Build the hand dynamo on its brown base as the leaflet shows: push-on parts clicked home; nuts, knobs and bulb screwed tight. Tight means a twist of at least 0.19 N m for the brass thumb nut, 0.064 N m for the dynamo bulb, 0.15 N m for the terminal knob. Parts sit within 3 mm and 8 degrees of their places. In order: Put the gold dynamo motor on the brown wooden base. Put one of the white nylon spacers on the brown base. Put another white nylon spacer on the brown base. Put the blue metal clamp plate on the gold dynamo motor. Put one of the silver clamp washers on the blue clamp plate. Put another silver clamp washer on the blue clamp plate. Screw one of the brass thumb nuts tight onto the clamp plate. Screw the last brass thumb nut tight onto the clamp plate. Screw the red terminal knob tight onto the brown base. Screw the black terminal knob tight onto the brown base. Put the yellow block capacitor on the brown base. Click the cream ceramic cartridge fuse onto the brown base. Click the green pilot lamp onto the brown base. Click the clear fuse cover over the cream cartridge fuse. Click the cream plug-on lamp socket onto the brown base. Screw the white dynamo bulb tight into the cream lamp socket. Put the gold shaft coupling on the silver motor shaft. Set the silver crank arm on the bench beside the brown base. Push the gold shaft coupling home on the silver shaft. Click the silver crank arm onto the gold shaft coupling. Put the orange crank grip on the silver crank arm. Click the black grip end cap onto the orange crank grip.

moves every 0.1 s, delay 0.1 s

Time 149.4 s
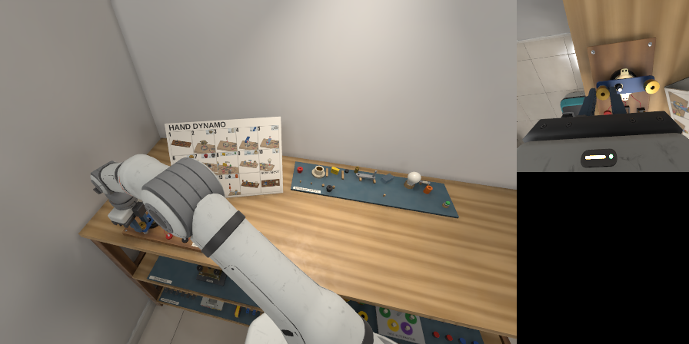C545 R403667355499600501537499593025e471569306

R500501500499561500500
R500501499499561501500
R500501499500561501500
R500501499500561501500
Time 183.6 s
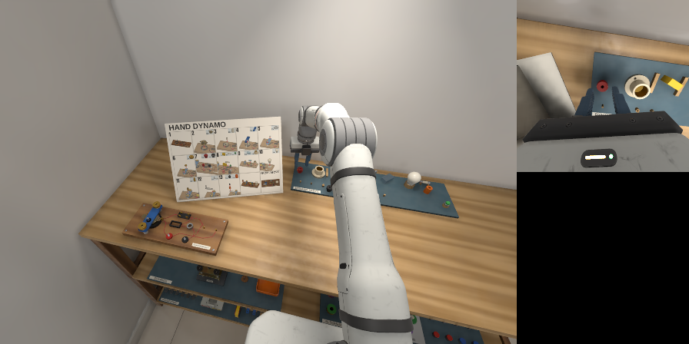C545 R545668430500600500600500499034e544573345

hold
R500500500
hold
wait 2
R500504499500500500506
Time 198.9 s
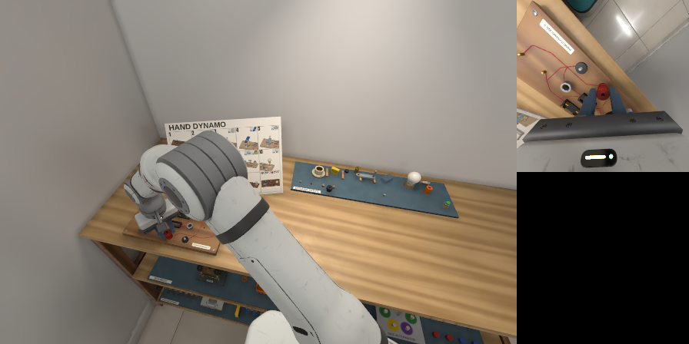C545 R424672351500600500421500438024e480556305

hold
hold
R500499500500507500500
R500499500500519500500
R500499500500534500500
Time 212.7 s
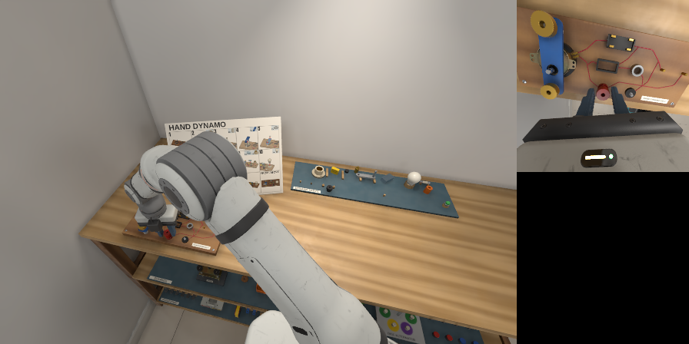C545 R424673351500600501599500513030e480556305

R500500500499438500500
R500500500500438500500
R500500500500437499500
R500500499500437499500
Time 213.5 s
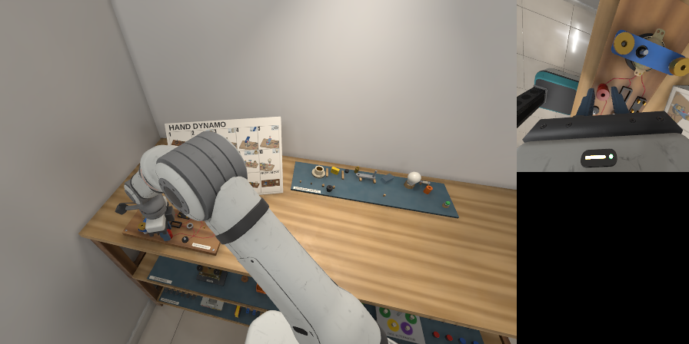C545 R424672351500600501470499595030e480556305

R500500500500438500500
R500500500500437499500
R500499500500437499500
R500500500500438500500
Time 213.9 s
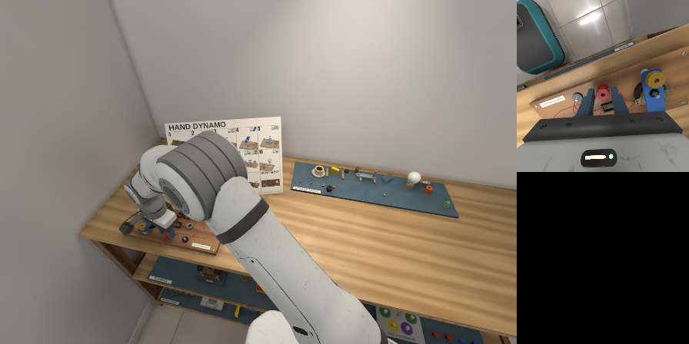C545 R424672351500600501408500539030e480556305

R500500500499439500500
R500500500499442500500
R500500500500455500500
R500500500500476500500
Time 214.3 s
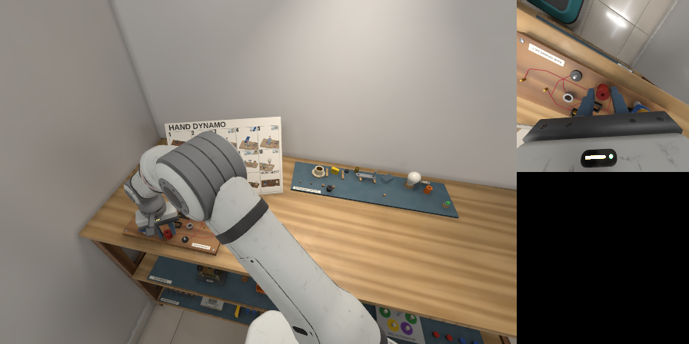C545 R424672351500600500410500456030e480556305

hold
hold
hold
R500499500500501500470
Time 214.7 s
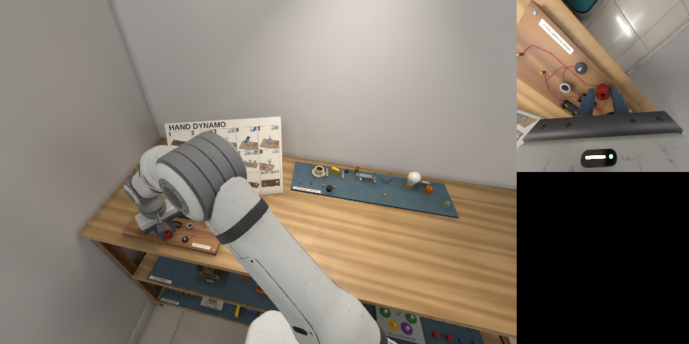C545 R424673351500600500421500438030e480556305

hold
hold
hold
hold
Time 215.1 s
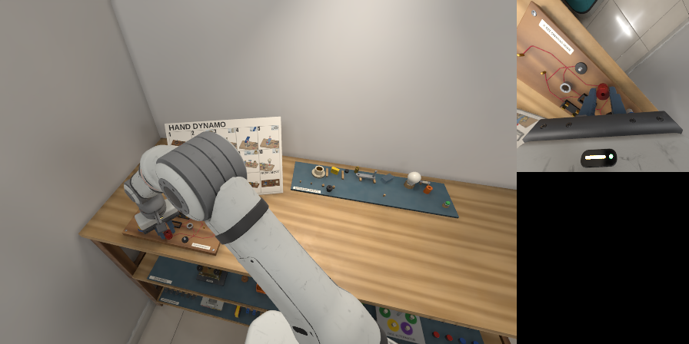C545 R424672351501600500421501439024e480556305

hold
R500500499500506500500
R500500499500518500500
R500500499500534500500
R500500499501549500500
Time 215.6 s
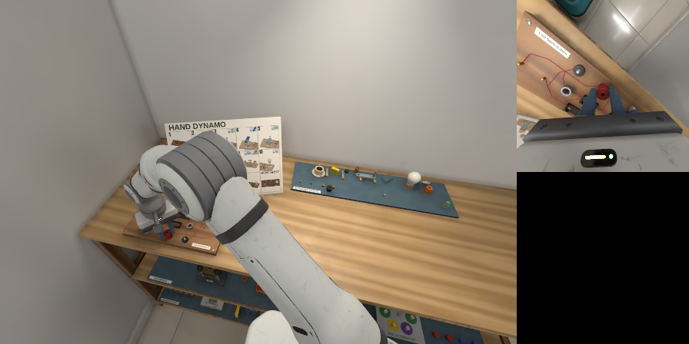C545 R424672351500600500412501452024e480556305

R500500499501558500500
R500500499501562500500
R500500499500562500500
R500500499500562500500
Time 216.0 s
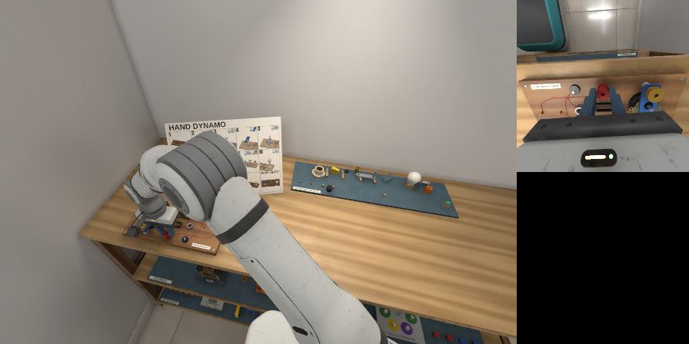C545 R424672351500600500405500530024e480556305

R500500499501563500500
R500500500501563500500
R500500500501563500500
R500500500500562501500
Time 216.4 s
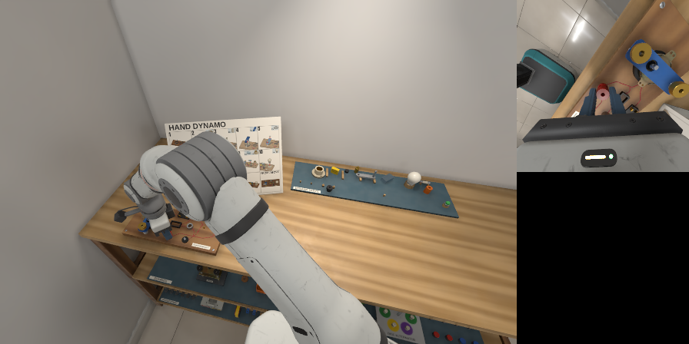C545 R424672351501600500461500592024e480556305

R500500500501562501500
R500500500501562500500
R500500500501562500500
R500500500501562500500
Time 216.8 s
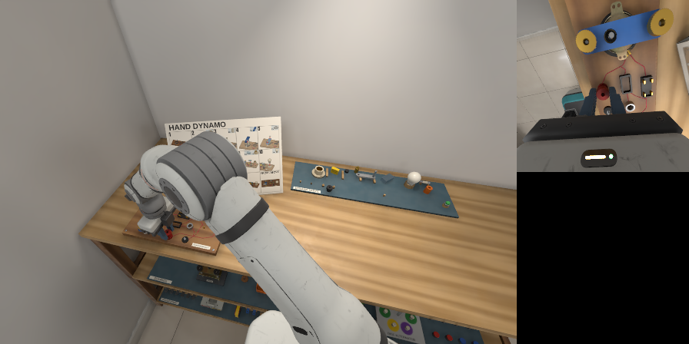C545 R424672351500600500545500589024e480556305

R500500500501563500500
R500500500501563500500
R500500500501562500500
R500500500501562500500
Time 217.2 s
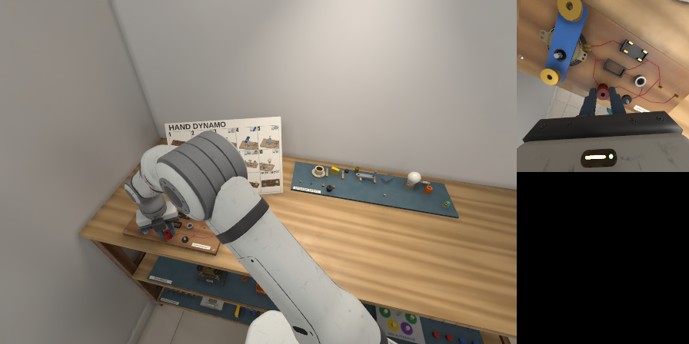C545 R424673351500600500597500522024e480556305

R500500500501562500500
R500500500501563500500
R500500500500563500500
R500500500500562500500
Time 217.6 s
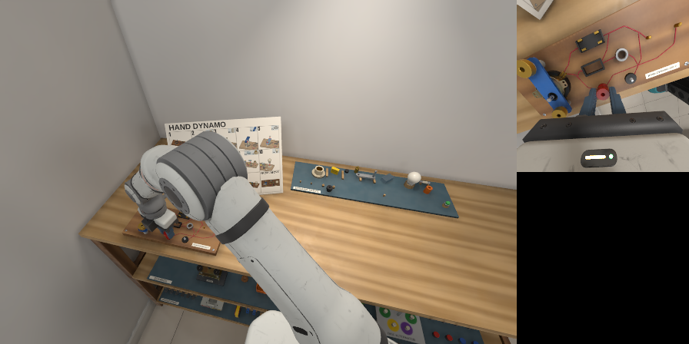C545 R424673351500600500580500440024e480556305

R500500500500562500500
R500500500500562500500
R500500500500561500500
R500500500500559500500
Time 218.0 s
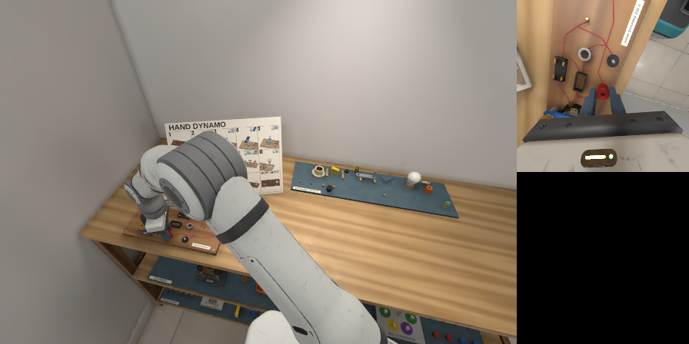C545 R424673351500600500506500400024e480556305

R500500500500546500500
R500500500500524500500
hold
hold
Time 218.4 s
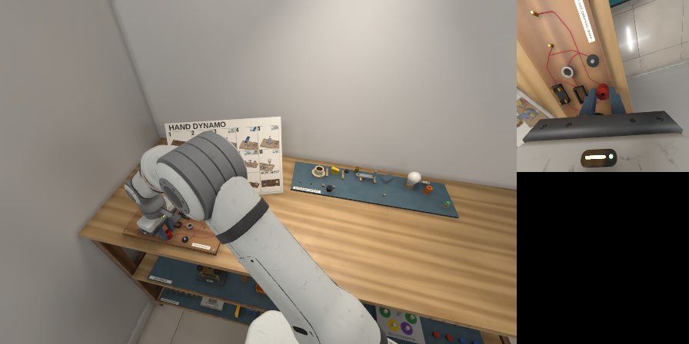C545 R424673351500600500456500410024e480556305

R500500500500500500510
R500500500500500500507
hold
hold
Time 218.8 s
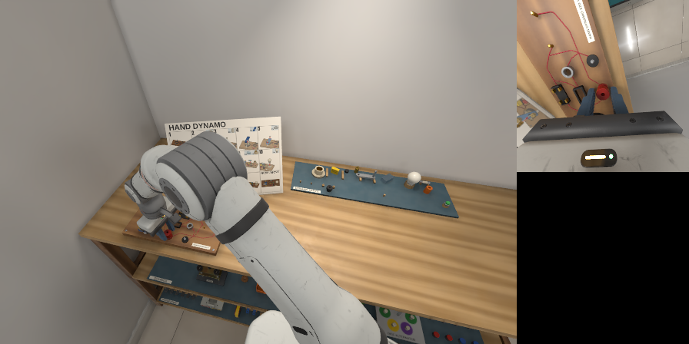C545 R424673351500600500456500410031e480556305

R500500499500498500500
R500500499500489500500
R500499500500477500500
R500499500500461500500
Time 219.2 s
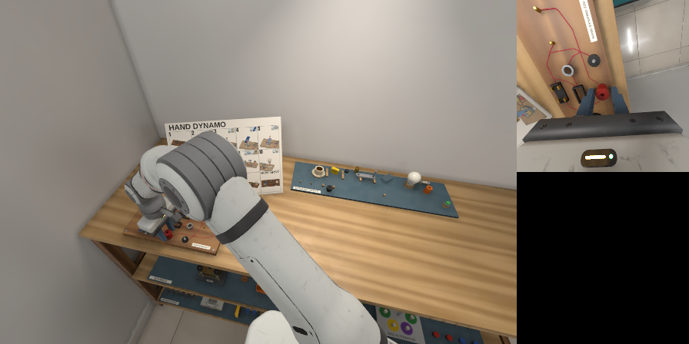C545 R424673351500600500465500406031e480557305

R500499500500449500500
R500500500500443500500
R500500500500442500500
R500500500500442500500
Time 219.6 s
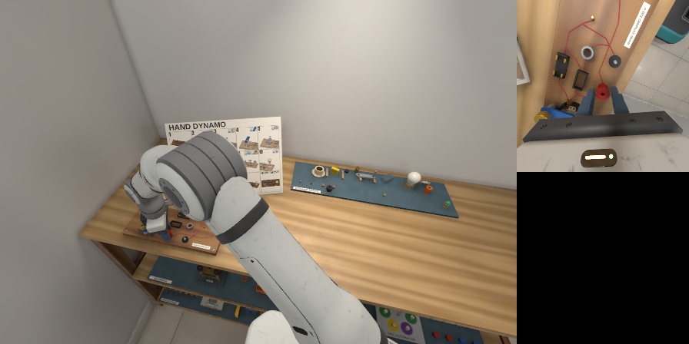C545 R424673351500600500534500406031e480556305

R500500500500442500500
R500500500500442500500
R500500500500442499500
R501500500500442499500
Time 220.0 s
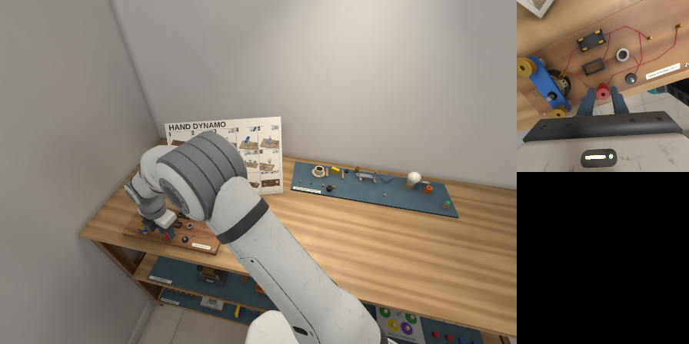C545 R424673351500600501591500460031e480556305

R500500500500442500500
R500500500499442500500
R500499500499443500500
R500500500500445499500
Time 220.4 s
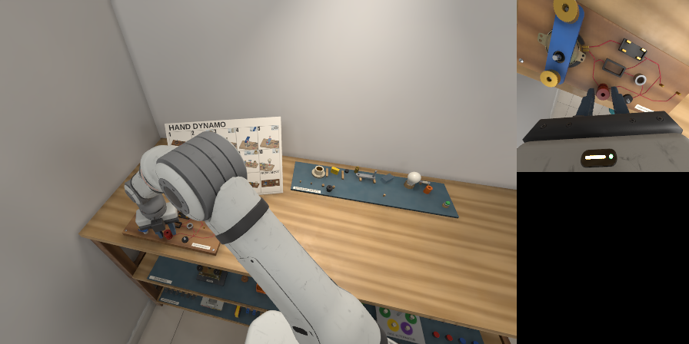C545 R424673351500600500592500538031e480556305

R500499500500450500500
R500500499500468500500
R500500500500487500500
R500500500
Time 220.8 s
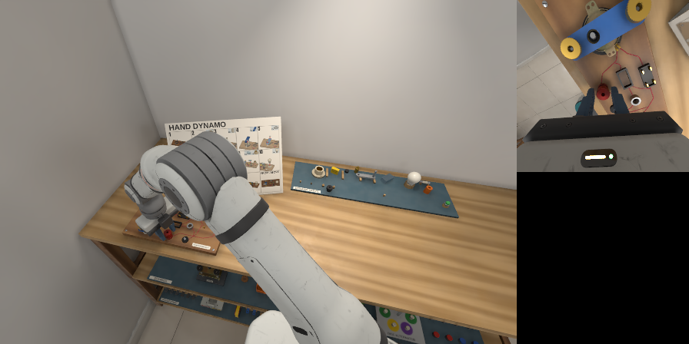C545 R424673351500600500557500582031e480556305

hold
R500500500500500500500
hold
hold
R500499500500500500470
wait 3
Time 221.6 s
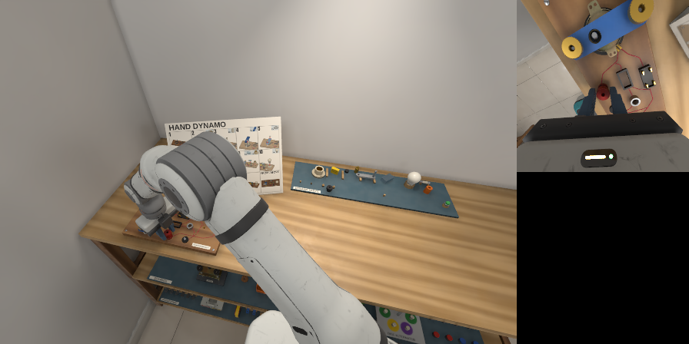C545 R424673351500600500556500583024e480557305

hold
hold
R500500499500506500500
R500500499500516500500
R500500499500530500500
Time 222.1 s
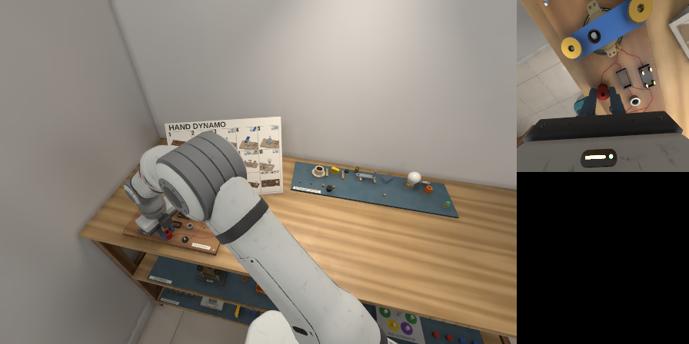C545 R424673351500600501559499581023e480556305

R500500499500544500500
R500500499500553500500
R500500499500556500500
R500500499501557500500
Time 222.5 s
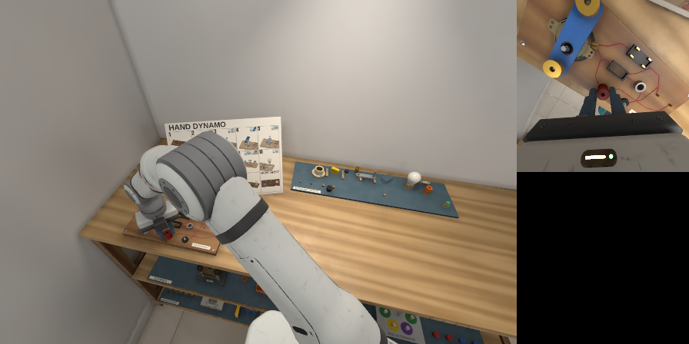C545 R424673351500600500592500539023e480557305

R500500499501557500500
R500500499501556500500
R500500499500556500500
R500500499500556500500
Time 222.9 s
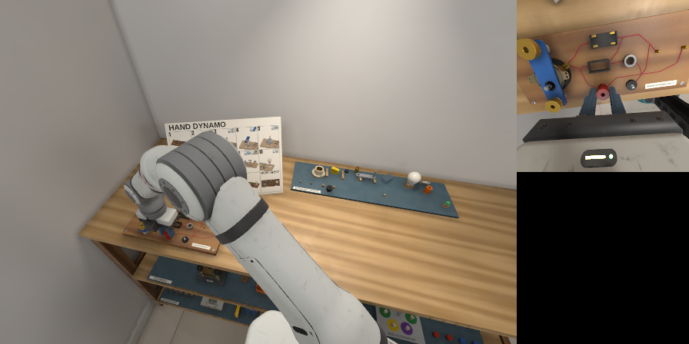C545 R424673351500600500593500462023e480556305

R500500499501557500500
R500500499501556500500
R500500499501554500500
R501500500500543500500
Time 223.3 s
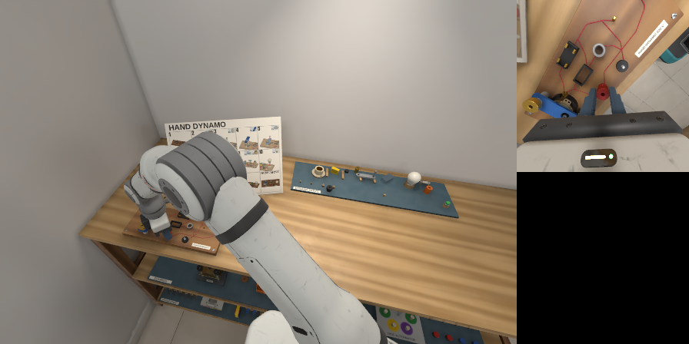C545 R424673351500600501541500409024e480556305

R501500500500526500500
R501500500500512500500
R500500499500506500500
R500500500500504500500
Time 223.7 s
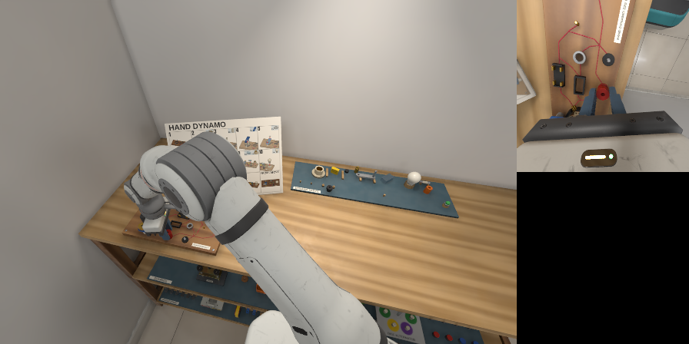C545 R424673351500600501502501400024e480557305

hold
hold
R500500500500502500515
hold
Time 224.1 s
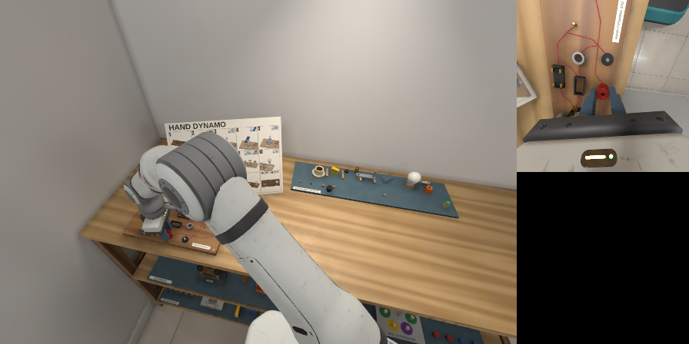C545 R424673351501600501499501400024e480557305

hold
hold
hold
hold
